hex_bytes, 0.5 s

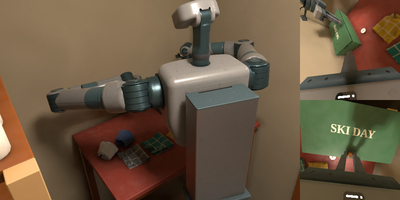R 191 818 1553, 2 100 1, 86 -2 51, 24. L -59 751 1360, 37 68 63, 20 60 -77, 0. Base. Camera 980, -4 50 86, 100 7 0

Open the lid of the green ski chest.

8AE80C626800800800D8484A7AA85C8218197FDFFF800800800
